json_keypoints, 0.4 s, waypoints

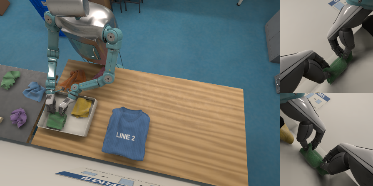R 658 -87 820, 62 27 -73, 66 33 68, 0, tips 20 44 123, 21 61 126, 4 55 124. L 645 -6 820, 69 -5 -72, -71 7 -70, 2, tips 13 -42 123, 21 -59 126, 3 -60 126. Base. Camera 692 674 1982, -34 -14 -93, -36 93 -1
{"right": {"points": [583.3, -118.9, 907.7, 651.6, -90.1, 812.9, 664.8, -83.6, 826.4], "thumb": [20.1, 44.4, 122.8], "index": [21.2, 60.9, 126.3], "middle": [4.0, 54.9, 124.2]}, "left": {"points": [561.6, -0.1, 905.8, 636.9, -5.7, 811.8, 652.6, -7.3, 827.2], "thumb": [13.1, -42.3, 122.6], "index": [21.5, -58.6, 126.2], "middle": [3.4, -60.1, 125.7]}, "base": [0.0, 0.0, 0.000]}

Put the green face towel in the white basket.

{"right": {"points": [588.8, -119.7, 913.5, 648.2, -90.5, 812.9, 662.7, -84.2, 825.3], "thumb": [21.1, 78.4, 102.0], "index": [19.3, 30.7, 111.7], "middle": [4.9, 43.7, 118.0]}, "left": {"points": [570.5, 1.5, 916.0, 634.6, -5.3, 814.3, 650.5, -6.7, 826.4], "thumb": [20.3, -78.0, 101.5], "index": [19.0, -30.3, 111.7], "middle": [4.8, -45.7, 118.2]}, "base": [-0.1, 0.1, 0.000]}
